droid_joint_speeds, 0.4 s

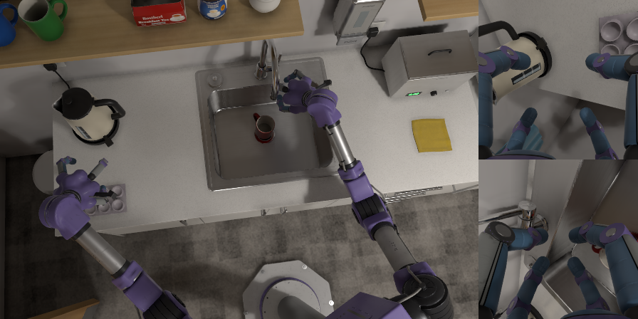R joints 38 17 77 45 -90 -109, 829 -406 996, 65 0 -76, -50 75 -42, 47, tips 0 -33 179, 34 0 179, 0 34 179, -33 0 179. L joints 70 14 42 55 -101 31, 899 360 1114, 50 -22 -84, -86 -20 -46, 107, tips 0 63 178, 64 0 179, 0 -64 178, -64 0 179. Camera 420 97 2381, 19 -14 -97, -56 -83 1

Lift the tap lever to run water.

[0.40, 0.05, -0.27, 0.01, -0.13, -0.04, 0.90, 0.000, 0.026, -0.014, -0.040, 0.000, -0.022, 0.000, -0.040, -0.022, 0.041, 0.000, -0.022, 0.00, 0.00, 0.00, 0.00, 0.00, 0.00, 0.45, 0.000, 0.000, 0.000, 0.000, 0.000, 0.000, 0.000, 0.000, 0.000, 0.000, 0.000, 0.000]
